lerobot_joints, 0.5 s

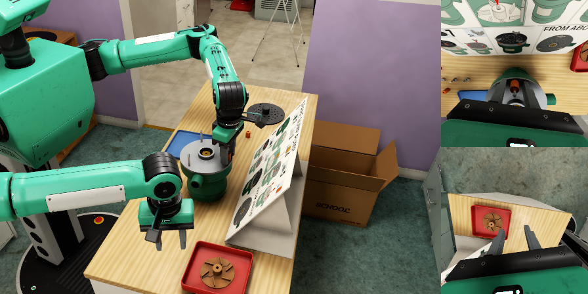R joints 112 33 -109 79 -71 86 -78, 687 -216 179, 1 0 -100, -86 -50 -1, 42. L joints 102 29 -96 83 101 -91 53, 660 138 159, -1 1 -100, -2 -100 -1, 36. Torso joints 605. Base. Camera 1014 -631 873, -34 70 -63, 90 45 1
{"right_j1.pos": 111.6, "right_j2.pos": 33.0, "right_j3.pos": -109.5, "right_j4.pos": 79.2, "right_j5.pos": -71.5, "right_j6.pos": 85.8, "right_j7.pos": -77.7, "right_grip.pos": 39, "left_j1.pos": 102.5, "left_j2.pos": 28.7, "left_j3.pos": -96.4, "left_j4.pos": 83.3, "left_j5.pos": 100.7, "left_j6.pos": -91.4, "left_j7.pos": 52.8, "left_grip.pos": 33, "t1.pos": 605.3, "forward.pos": 0.0, "left.pos": 0.0, "turn_left.pos": 0.0}

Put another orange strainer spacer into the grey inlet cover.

{"right_j1.pos": 111.6, "right_j2.pos": 33.1, "right_j3.pos": -109.4, "right_j4.pos": 79.3, "right_j5.pos": -71.5, "right_j6.pos": 85.8, "right_j7.pos": -77.7, "right_grip.pos": 39, "left_j1.pos": 103.9, "left_j2.pos": 28.4, "left_j3.pos": -95.3, "left_j4.pos": 82.5, "left_j5.pos": 101.7, "left_j6.pos": -93.3, "left_j7.pos": 52.5, "left_grip.pos": 33, "t1.pos": 605.4, "forward.pos": 0.0, "left.pos": 0.0, "turn_left.pos": 0.0}
